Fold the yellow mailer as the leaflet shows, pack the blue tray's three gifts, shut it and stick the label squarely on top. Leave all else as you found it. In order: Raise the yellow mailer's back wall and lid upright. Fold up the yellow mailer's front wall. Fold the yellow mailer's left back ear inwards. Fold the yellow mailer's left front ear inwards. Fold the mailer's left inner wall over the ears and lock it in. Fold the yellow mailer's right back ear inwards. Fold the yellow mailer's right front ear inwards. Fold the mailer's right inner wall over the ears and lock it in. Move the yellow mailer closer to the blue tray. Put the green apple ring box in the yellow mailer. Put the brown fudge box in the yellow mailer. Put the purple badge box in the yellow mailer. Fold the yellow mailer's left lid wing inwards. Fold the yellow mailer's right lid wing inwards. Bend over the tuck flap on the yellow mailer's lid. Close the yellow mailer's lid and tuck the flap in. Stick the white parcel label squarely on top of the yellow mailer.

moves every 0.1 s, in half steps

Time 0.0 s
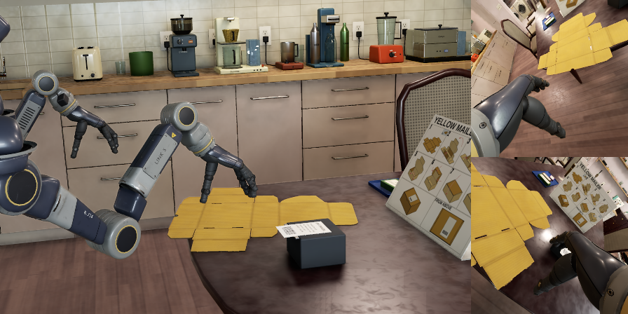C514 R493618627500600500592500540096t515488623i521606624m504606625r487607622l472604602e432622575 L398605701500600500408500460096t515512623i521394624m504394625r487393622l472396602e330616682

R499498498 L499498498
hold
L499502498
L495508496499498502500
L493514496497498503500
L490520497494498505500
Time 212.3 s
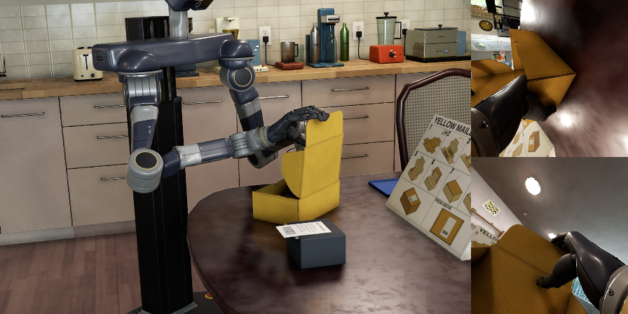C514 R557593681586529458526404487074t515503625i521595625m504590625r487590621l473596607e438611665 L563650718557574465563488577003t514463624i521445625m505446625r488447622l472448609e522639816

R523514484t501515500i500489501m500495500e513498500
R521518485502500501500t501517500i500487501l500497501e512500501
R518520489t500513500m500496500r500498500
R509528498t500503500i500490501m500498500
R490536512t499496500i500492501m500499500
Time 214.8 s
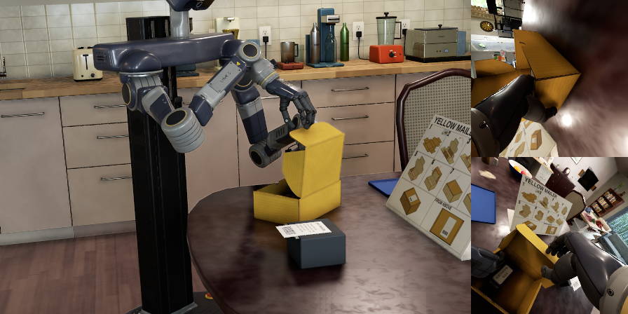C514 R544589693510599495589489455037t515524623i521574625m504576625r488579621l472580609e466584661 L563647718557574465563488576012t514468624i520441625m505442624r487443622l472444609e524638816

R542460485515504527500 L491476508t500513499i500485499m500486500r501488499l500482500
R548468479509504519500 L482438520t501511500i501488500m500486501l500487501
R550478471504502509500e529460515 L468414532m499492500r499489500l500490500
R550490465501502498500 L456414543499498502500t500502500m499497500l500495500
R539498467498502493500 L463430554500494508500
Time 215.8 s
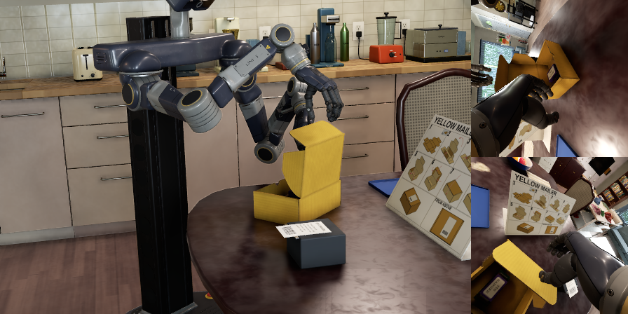C514 R559582684500600501588501453046t515516624i521578625m504577625r488579621l472580609e477572666 L560623746545586474550500587037t515480624i521428625m504427625r487427621l472425610e529635822

L511496526502492509500
Le507494510
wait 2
L498498501
hold
R496498501
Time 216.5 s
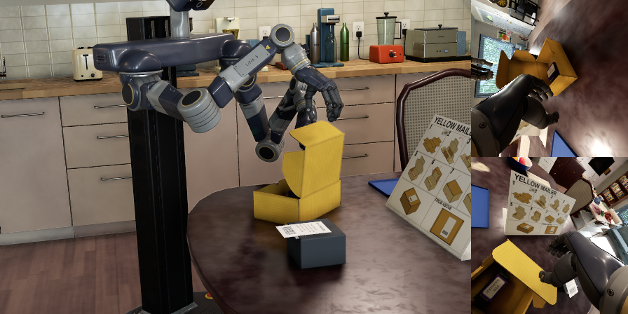C514 R559583684500600501588501453046t515516624i521578625m504577625r488579621l472580609e476572666 L561622749543587476548500588037t515480624i521428625m504427625r487427621l472425610e529634824

R494498500
hold
hold
hold
R496522505
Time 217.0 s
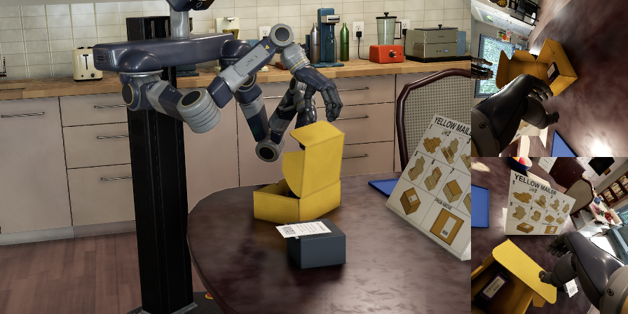C514 R559583684500600501588501453046t515516624i521578625m504577625r488579621l472580609e476572665 L561622749543587476548500588037t515480624i521428625m504427625r487427621l472425610e529634824

R493544508
R491552508499500498500
R490552507497502495500
R484548512496502493500e476536491
R476544518495500490500
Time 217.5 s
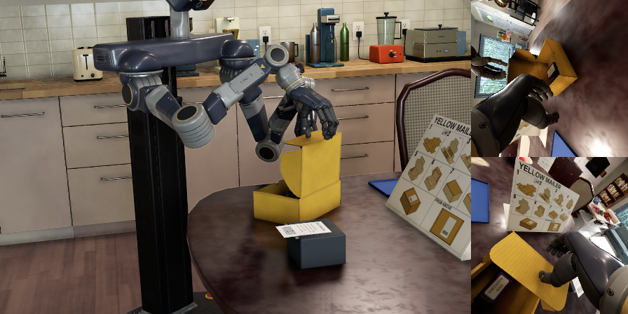C514 R556597687504600498588496452047t515516624i521578625m504577625r488579621l472580609e472582664 L561622749543587476548500588037t515480624i521428625m504427625r487427621l472425610e529635824

R470540523492500485500
R466538523490500483500
R464538525489500480500t500500501
R463536527488500478500
R461532528486500475500e455544497
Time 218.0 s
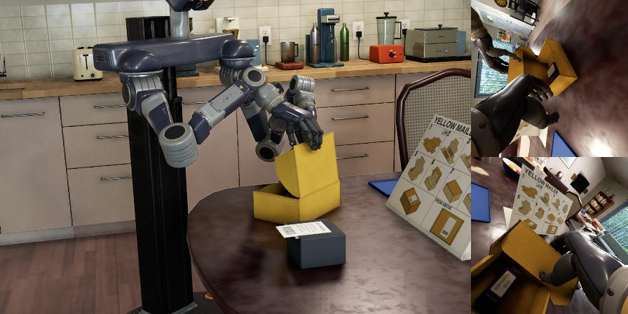C514 R548606693522597488585475454047t515516625i521578625m504577625r488579621l472580609e462594663 L561622749543587476548500588037t515480624i521428625m504427625r487427621l472425610e529635824

R460528530485500473500i500499500e456540500
R466524525488500478500t500499500
R474520519492500483500
R484512512495500490500i500498500
hold
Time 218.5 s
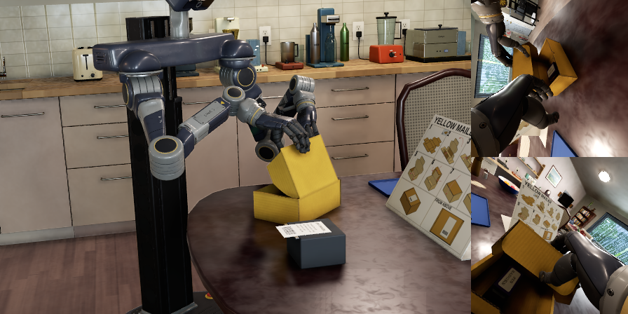C514 R542610698538591480579458456048t515516625i521579625m504578625r488579621l472580609e454603663 L561622748543587476548500588037t515480624i521428625m504427625r487427621l472425610e529634824

Ri500497500
hold
R498504501t501500500
R485516510496500493500i500497500
R471532521490500485500
R466540525489500480500i500496500e460534509
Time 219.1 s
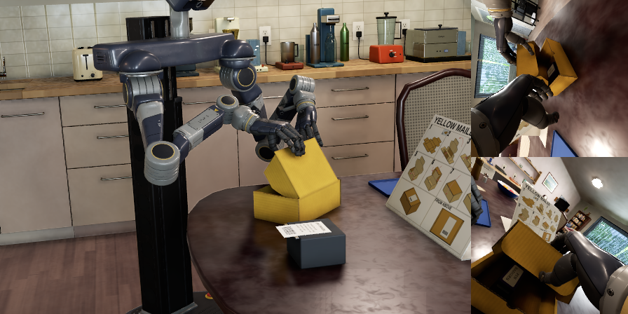C514 R538614701544586476576450459049t515515625i521579626m504578625r488579621l472580609e450606664 L561622749543587476548500588037t515480624i521428625m504427625r487427621l472425610e529634824

R466542523490500483500
R473546521495500490500
R478548517498500499500i499497499r500497500l500498500
R485540508505500512500t500507499m500499500r500494500l500495500
R489528501512502524500t500510499i500497500
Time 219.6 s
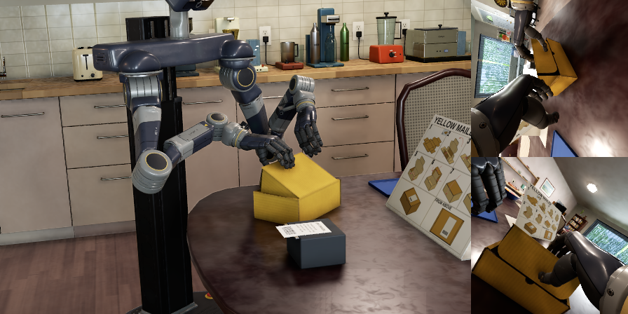C514 R532625706546586476575449459047t516515624i521578625m504578625r488574621l472577609e443613667 L561622749543587476548500588037t515480624i521428625m504427625r487427621l472425610e530635824

R492516500516502532500m500498500l500497500e521494500
R492508500517500534500i500496500m500496500r500498500l500498500
R490504499517500534500t499503500i500495500r500497500l500497500
R489504503518500532500t500501500l500497500
R488506505516500530500t500493500i500503500m500502500r500507500l500506500
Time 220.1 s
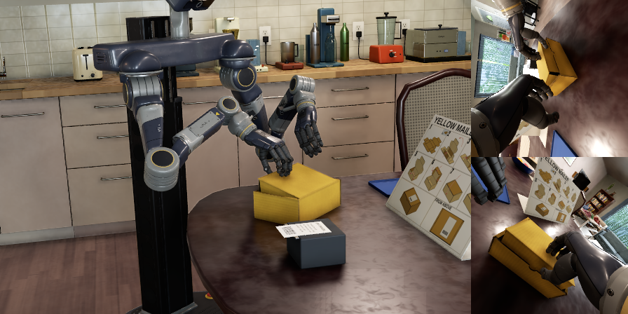C514 R529627706517598491586481453037t515523624i521574625m504575625r488571621l472573609e449611667 L561622748543587476548500588037t515480624i521428625m504427625r487427621l472425610e529634824

R490508505513498527500i500505500m500503500
R492512506512498524500m500503500r500506500
R492516506511500520500e513494500
R492518506511500520500i500499500
R492518506510500517500
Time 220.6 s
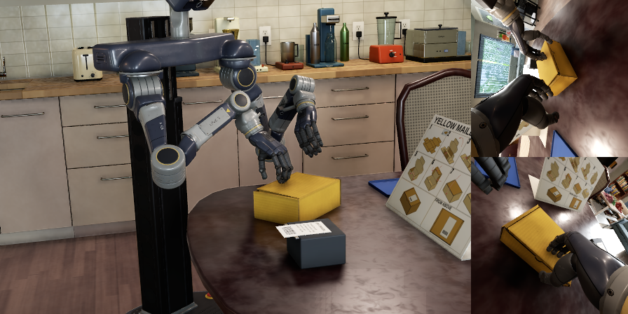C514 R526631708496600502588504452048t515516624i521579625m504579625r488578622l473580609e454610668 L561622748543587476548500588037t515480624i521428625m504427625r487427621l472425610e529635824

R494510505505500510500m500499500
R498498501m500499500
R497472497m500499500
R493452488500496500500
R486458463499482498500
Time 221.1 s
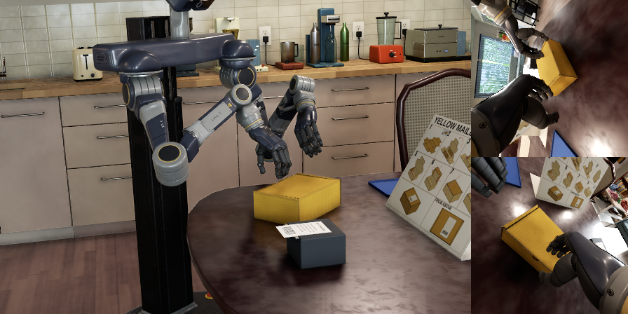C514 R525626707494600504589507455047t515516624i521578625m504578625r488578622l473580609e456608667 L561622749543587476548500588037t515480624i521428625m504427625r487427621l472425610e529634824

R475476434499470496500
R469484420499464496500e397498474
R468488418499462496500e397498482
R468490418499462496500e406500494
R470490418500462494500e418502501
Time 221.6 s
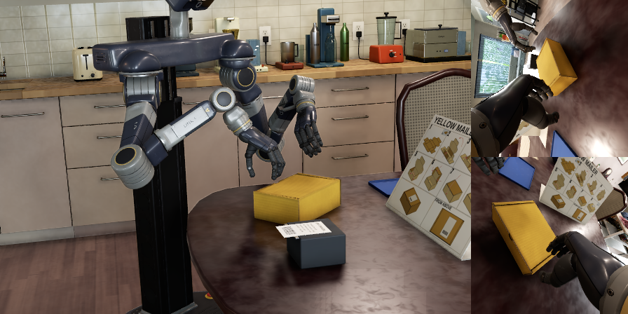C514 R517622685497600502599503488047t515516624i521578625m504578625r488578622l473580609e431607662 L561622748543587476548500588037t515480624i521428625m504427625r487427621l472425610e529635824

R470488418500462494500
R471488421499464496500
R478492446499474498500
R489496474499486498500
hold
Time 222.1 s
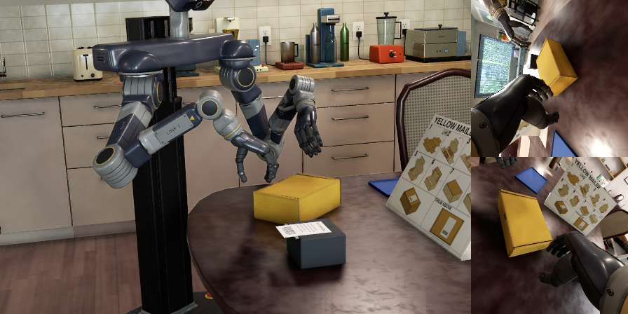C514 R512620670500600501599499511047t515516624i521578625m504578625r488578622l473580609e419607663 L561622748543587476548500588037t515480624i521428625m504427625r487427621l472425610e530635824

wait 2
R498500501
hold
Rt500497501i500504501m500501500r500499500
Rt500489502i501512502m500508501r500488496l501494499
Rt500480501i502522500m501519501r501467476l503476492
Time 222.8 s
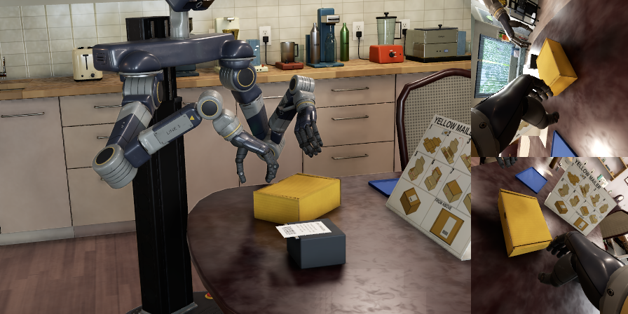C514 R512620670500600501599500511056t515511625i521583627m504581626r487574621l473578609e419607663 L561622748543587476548500588037t515480624i521428625m504427625r487427621l472425610e530635824

Rt500477498i502521498m502524500r502465457l506461472
Rt500484497i502514497m502519499r499479455l505470458
Rr501495471l502487465
Rr500500489l501498480
Rr501501497l501500495
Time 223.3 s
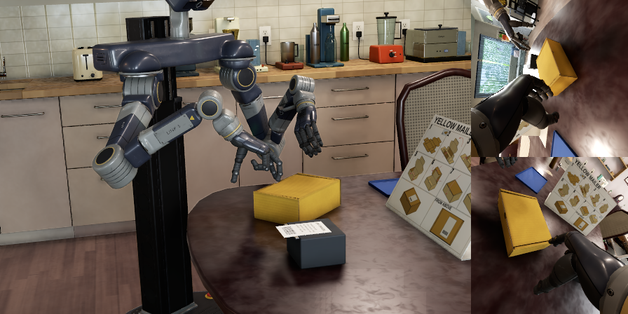C514 R512620670500600501599500511096t515488623i524603625m506606626r489540568l478539564e419607663 L561622748543587476548500588037t515480624i521428625m504427625r487427621l472425610e530635824

Rr501500498l501500498
Rl500500498
R499500489501500496500t500512501i500493500m500493499r500500499l500500497
R498502464502498486500t500517501i500489500m500488499
R496504443502498478500t500515501i500489500m500488500
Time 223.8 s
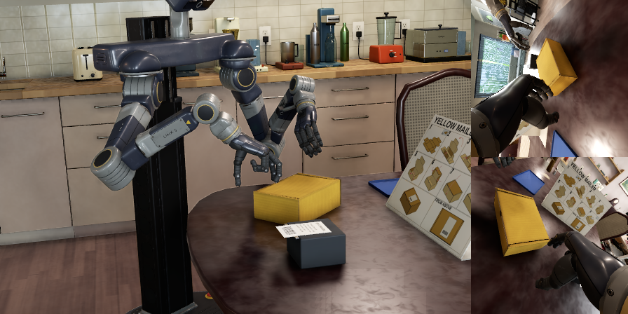C514 R512621665507600502599493512079t515502624i524594626m506597625r490540566l479539560e418609665 L561622748543587476548500588037t515480624i521428625m504427625r487427621l472425610e530635824

R496504436503498474500t500513500i500489500m500487501
R496504436504498472500t500514500i500488500m500487501
R496504436503498474500t500513500i500489500m500488500e485520523
R496504436505498474500t500511500i500489500m500488500
R498504437505498474500t500509500i500488500m500488500
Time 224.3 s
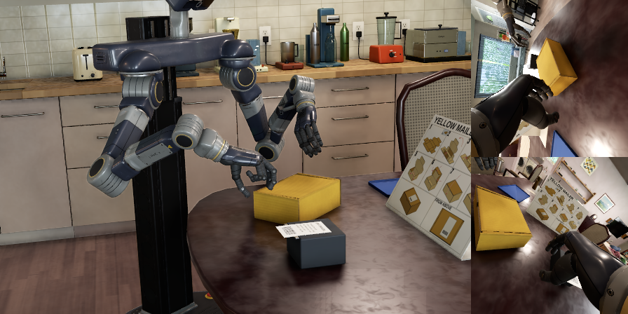C514 R512622647531595507594468513041t515520624i524576626m506577626r490540566l479539559e413616672 L561622748543587476548500588037t515480624i521428625m504427625r487427621l472425610e529634824

R497506439503498474500t500509500i500487500m500488500
R497506439503498474500t500500499i500498499m500498499
R497506439503498474500t501514496i499493498m500492497r500500498l500501499
R497506439503498474500t500503500i500497500m500495500r500500501l500501500
R497506439503498476500t500500501m500497501r500500501
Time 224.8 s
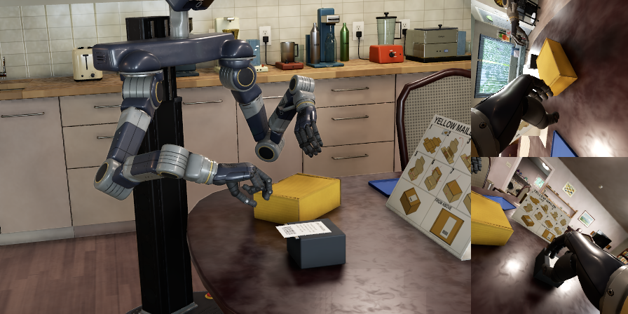C514 R512623629553584511583446513020t515531623i523565625m506565625r490540566l478539559e417619673 L561622748543587476548500588037t515480624i521428625m504427625r487427621l472425610e529634824

R498504437503498476500t500498501i500501500
R498504437503498474500t501516495i499492497m500492497r500501498l501500498
R497506439503498474500t500503500i500498500m500498500r500500499l501499500
R496506441503498476500t501509497i500495499m500495498r500500498l500500499
R497506445502498478500t499491503i501504502m500504502r500500501l500500501
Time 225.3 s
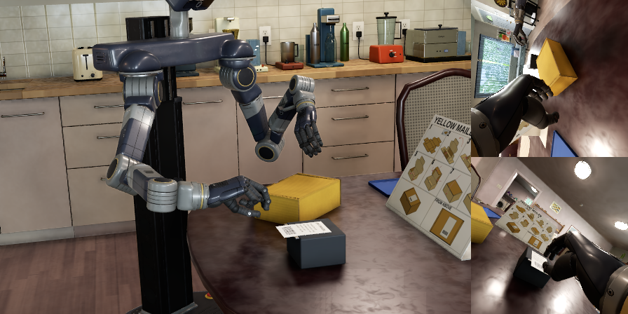C514 R512624612571568515567427513008t516538622i523560624m506561624r490540565l479539558e426614667 L561622748543587476548500588037t515480624i521428625m504427625r487427621l472425610e529634824

R499504460501498484500m500503501l500500501
R499502481500500492500
Ri500501500
hold
hold
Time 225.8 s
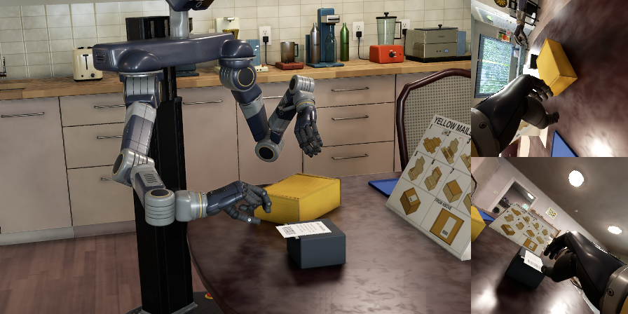C514 R512625608575564516563423512021t515529625i524565625m506565625r490540566l479539560e431610664 L561622748543587476548500588037t515480624i521428625m504427625r487427621l472425610e529634824

hold
hold
R501498504
R501498504
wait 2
R510524503
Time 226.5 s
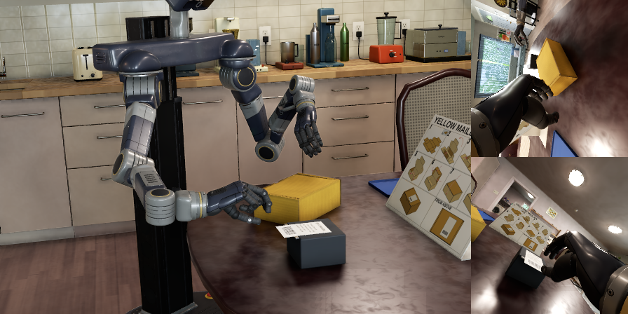C514 R513625608575564516563423512021t515529625i524565625m506565625r490540566l479539560e431610664 L561622748543587476548500588037t515480624i521428625m504427625r487427621l472425610e529634824

R521546506
R526548510
R523538507
R521522506
R519506508
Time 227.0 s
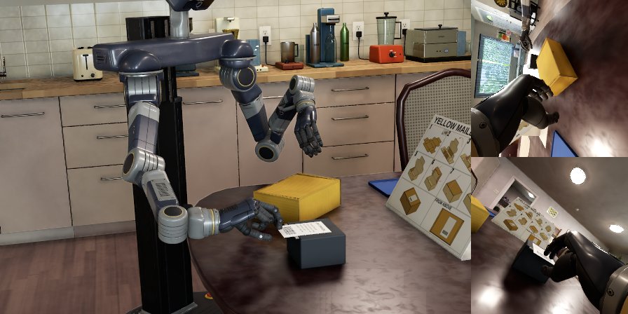C514 R519636610575564516563423512021t515529625i524565625m506565625r490540566l479539560e438609664 L561622748543587476548500588037t515480624i521428625m504427625r487427621l472425610e529634824

R519500508
R519500508
R519498506
R517498505
R511498505
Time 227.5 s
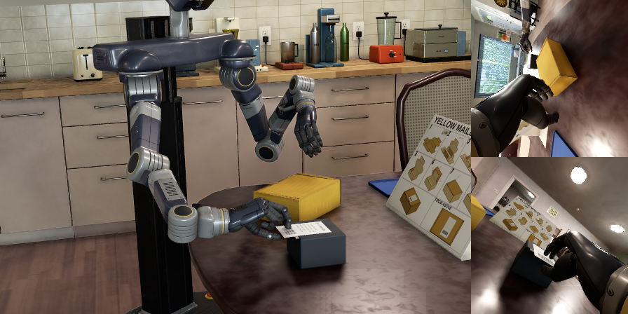C514 R525636611575564516563423513021t515529625i524565625m506565625r490540566l479539560e441609664 L561622748543587476548500588037t515480624i521428625m504427625r487427621l472425610e529634824

hold
hold
Rt500505500i500496500m500496500
Rt500506500i500495500m500495500
Rt500506500i500495500m500495500
Rt500505500i500495500m500495500
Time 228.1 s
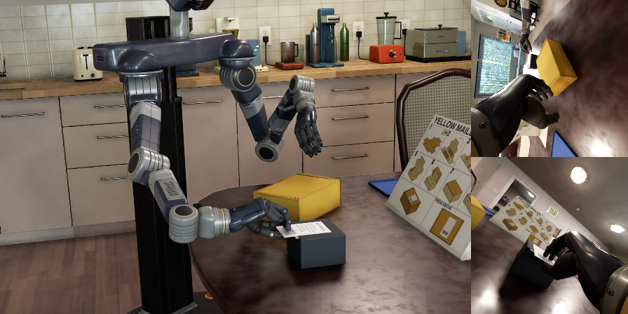C514 R525636611575564516563423512012t515534625i524561625m506561625r490540566l479539560e441609664 L561622748543587476548500588037t515480624i521428625m504427625r487427621l472425610e529634824

Rt500505500i500495500m500495500
Rt500505500i500494500m500495500
Rt500506500i500494500m500500499
Rt500505498i499498499m500498499
Rt501509496i498497498m500496498r500500498l500500499
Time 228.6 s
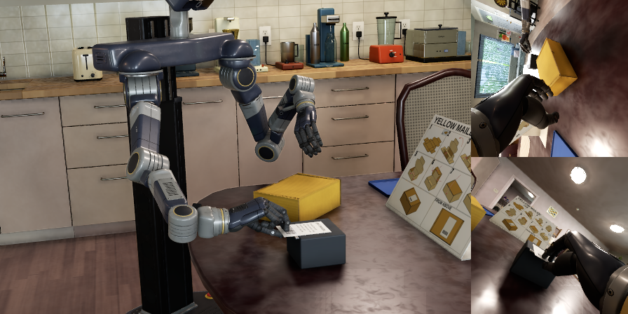C514 R524636611575564516563423512003t515537626i525556627m506556625r490540566l479539560e441609664 L561622748543587476548500588037t515480624i521428625m504427625r487427621l472425610e529634824

R501500502i498496498r500500497l500500497
Rr500500497
Rt501508498r500500497l501501497
Rt501508497i499496498r500500497
Rt501510497i499495498m499495498r500500497l501501498
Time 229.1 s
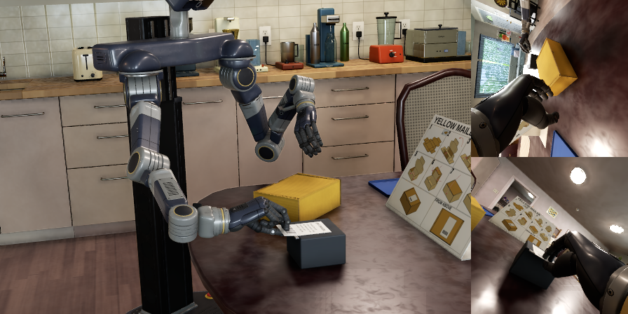C514 R525636611575564516563423512001t515540624i523555626m507556625r490540561l479540556e441609664 L561622748543587476548500588037t515480624i521428625m504427625r487427621l472425610e529634824

Rt501509497r500500497l500500498
Rl500500498
Rm500495498r500501498l500500498
R499500502
R499484502e488498497
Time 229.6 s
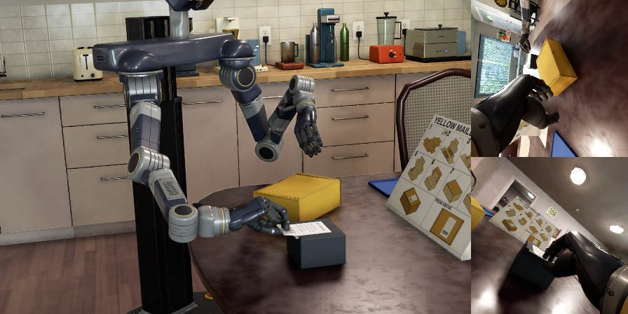C514 R525635611575564516563423513000t515541624i523555625m506556625r490541558l479540552e441609664 L561622748543587476548500588037t515480624i521428625m504427625r487427621l472425610e529634824

R499466502r499501498l500501499e480500496
R498454501
R496448501
R498440501t500505498r500502499l500501499
R499430502
